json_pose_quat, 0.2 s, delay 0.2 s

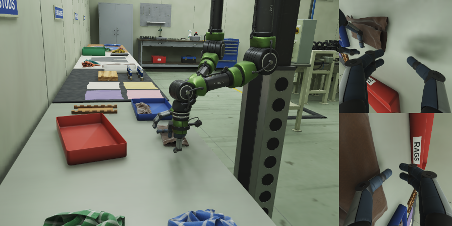R 398 0 862, 84 -1 -55, 55 0 84, 15, tips 0 -16 146, 12 17 147, -12 16 146. L 369 202 874, 0 -59 -81, 0 81 -59, 50, tips 0 34 145, 12 -33 147, -12 -33 147. Base. Camera 637 1257 1316, -22 -93 -29, -98 21 4
{"right": {"position": [0.398, 0.000, 0.862], "rotation": [0.338, 0.624, 0.621, 0.333], "gripper": 0.015, "thumb": [0.000, -0.016, 0.146], "index": [0.012, 0.017, 0.147], "middle": [-0.012, 0.016, 0.146]}, "left": {"position": [0.369, 0.202, 0.874], "rotation": [0.001, -0.001, -0.951, 0.310], "gripper": 0.050, "thumb": [0.000, 0.034, 0.145], "index": [0.012, -0.033, 0.147], "middle": [-0.012, -0.033, 0.147]}, "base": [0.000, 0.000, 0.000]}

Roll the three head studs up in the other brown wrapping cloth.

{"right": {"position": [0.382, -0.001, 0.860], "rotation": [0.342, 0.622, 0.619, 0.335], "gripper": 0.019, "thumb": [0.000, -0.019, 0.146], "index": [0.012, 0.017, 0.146]}}
